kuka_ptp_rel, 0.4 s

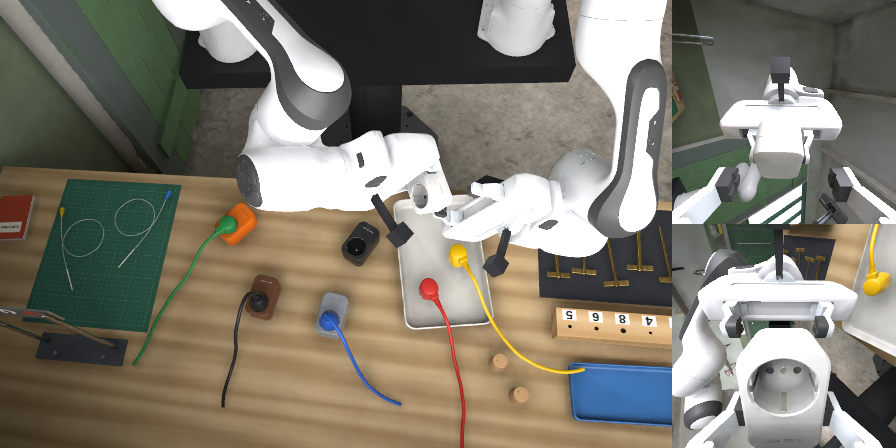R joints 0 38 37 81 44 63 -1, 652 96 302, -29 82 -49, 1 -51 -86, 50. L joints -5 38 5 103 107 111 -47, 683 156 274, 0 -86 50, 0 50 86, 76. Camera 1069 50 1083, -39 -10 -92, -4 100 -9

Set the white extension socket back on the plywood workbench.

R: PTP_REL {A1 -3.36, A2 -11.62, A3 -4.11, A4 13.47, A5 -6.92, A6 -0.94, A7 -2.34}
R: GRIP(39.8)
L: PTP_REL {A1 0.01, A2 0.09, A3 0.02, A4 -0.10, A5 0.01, A6 -0.01, A7 0.03}
